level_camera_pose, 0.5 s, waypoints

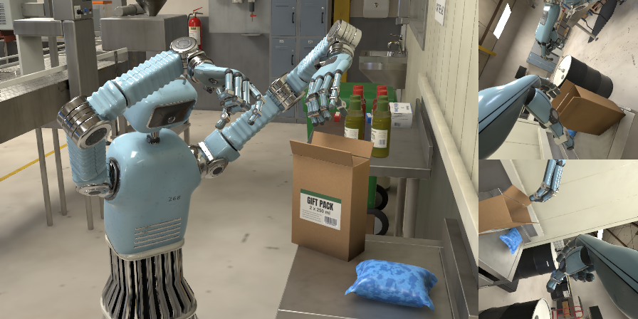R -11 293 1204, -14 78 -61, 85 -22 -48, 33, tips 18 49 128, 16 128 128, 7 69 80, -10 63 72, -21 61 62. L 217 317 1343, 29 92 -26, 59 4 80, 108, tips 16 -23 126, 25 -155 127, 7 -155 127, -11 -156 122, -28 -156 103. Camera 618, 0 30 95, 100 1 0
R497573551486578439585478452033t500500500i500500500m500500500r500500500l500500500 L554579586529592474559504580108t500500500i500500500m500500500r500500500l500500500

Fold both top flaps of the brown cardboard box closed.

R484579547485585450582482445033t499500500m500500501 L546581567530590470565504576108
